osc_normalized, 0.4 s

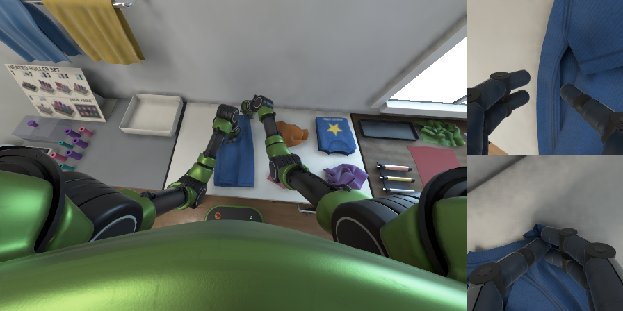R 726 -52 806, 31 -1 -95, -39 -91 -12, 0, tips 0 -5 145, 12 5 148, -12 5 145. L 512 90 846, 0 47 -88, -1 -88 -47, 31, tips 0 24 145, 12 -23 146, -12 -23 147. Base. Head 3 66. Camera 94 3 1600, 40 2 -91, 5 -100 0

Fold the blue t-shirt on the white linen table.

[0.000, 0.000, 0.000, 0.000, 0.000, 0.000, 1.00, 0.000, 0.000, 0.000, 0.000, 0.000, 0.000, 0.000, 0.000, 0.000, 0.003, -0.001, 0.003, 0.003, -0.026, -0.120, 0.51, 0.000, 0.000, 0.000, 0.000, 0.000, 0.000, 0.000, 0.000, 0.000, 0.000, 0.000, 0.000, 0.000, 0.000]
